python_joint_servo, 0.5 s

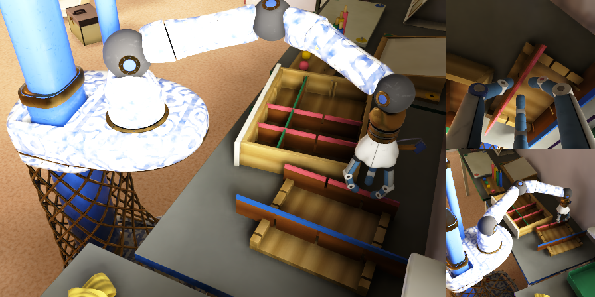R joints -28 77 -74 71 72 80 64, 638 -57 89, 0 -1 -100, -24 -97 0, 31, tips 0 -22 147, 21 12 147, -21 12 147. Torso joints 521. Base. Camera 492 -811 791, -19 74 -65, 97 25 0
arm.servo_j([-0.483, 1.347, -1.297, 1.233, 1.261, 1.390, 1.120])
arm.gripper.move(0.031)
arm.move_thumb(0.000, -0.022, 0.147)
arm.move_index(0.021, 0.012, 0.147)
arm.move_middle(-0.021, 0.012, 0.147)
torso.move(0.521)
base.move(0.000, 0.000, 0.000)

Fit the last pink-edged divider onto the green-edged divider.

arm.servo_j([-0.480, 1.380, -1.258, 1.247, 1.281, 1.338, 1.109])
arm.gripper.move(0.010)
arm.move_thumb(0.000, -0.011, 0.147)
arm.move_index(0.011, 0.006, 0.147)
arm.move_middle(-0.011, 0.006, 0.147)
